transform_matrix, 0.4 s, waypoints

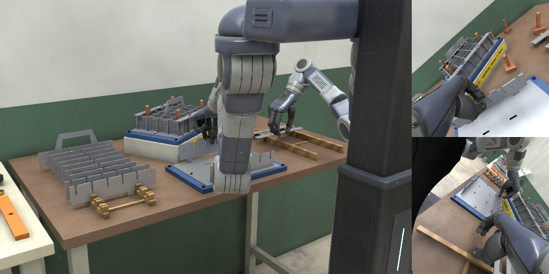R 456 -274 76, 0 0 -100, 1 100 0, 32, tips 15 23 125, 23 70 125, 6 70 125, -10 40 67, -22 39 60. L 504 -1 80, 3 -4 -100, -100 1 -3, 0, tips 15 -40 124, 23 -52 126, 7 -52 125, -10 -40 60, -19 -35 61. Base. Camera -590 766 505, 79 -54 -30, -56 -83 0
right matrix: -1.000 0.006 -0.005 0.456 0.006 1.000 -0.001 -0.274 0.005 -0.001 -1.000 0.076; gripper: 0.032; thumb: 0.015 0.023 0.125; index: 0.023 0.070 0.125; middle: 0.006 0.070 0.125; ring: -0.010 0.040 0.067; little: -0.022 0.039 0.060
left matrix: -0.009 -0.999 0.034 0.504 -0.999 0.008 -0.038 -0.001 0.037 -0.035 -0.999 0.080; gripper: 0.000; thumb: 0.015 -0.040 0.124; index: 0.023 -0.052 0.126; middle: 0.007 -0.052 0.125; ring: -0.010 -0.040 0.060; little: -0.019 -0.035 0.061
base: 0.000 0.000 0.000

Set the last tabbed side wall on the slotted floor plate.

right matrix: -1.000 0.006 -0.005 0.457 0.006 1.000 -0.002 -0.274 0.005 -0.002 -1.000 0.076; thumb: 0.015 0.023 0.124; index: 0.023 0.071 0.125; ring: -0.011 0.040 0.066; little: -0.021 0.039 0.060
left matrix: -0.003 -1.000 -0.014 0.507 -0.998 0.004 -0.066 -0.001 0.066 0.014 -0.998 0.081; thumb: 0.021 -0.078 0.102; index: 0.018 -0.031 0.115; middle: 0.004 -0.032 0.113; ring: -0.010 -0.040 0.059; little: -0.018 -0.035 0.061
